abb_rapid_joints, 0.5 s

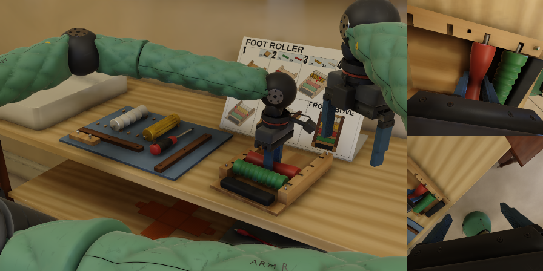R joints 134 78 -114 116 -74 102 -113, 603 -497 249, 1 0 -100, -48 -88 -1, 110. L joints 97 0 -100 74 99 -82 -22, 794 -267 34, 0 0 -100, -100 10 0, 29. Torso joints 463. Base. Camera -125 -674 611, 75 50 -44, 56 -83 0
T_ROB_R: MoveAbsJ [133.6,77.7,-114.1,116.1,-74.5,102.2,-113.5], vmax, fine, tool0;
T_ROB_R: g_MoveTo 110.0;
T_ROB_L: MoveAbsJ [96.7,-0.3,-99.6,74.2,98.7,-82.1,-22.0], vmax, fine, tool0;
T_ROB_L: g_MoveTo 28.7;
Set_torso [462.8];
Set_base [0.0,0.0,0.0];

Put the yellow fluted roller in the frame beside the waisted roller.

T_ROB_L: MoveAbsJ [96.7,-0.2,-99.7,74.4,98.6,-82.1,-22.0], vmax, fine, tool0;
T_ROB_L: g_MoveTo 48.7;
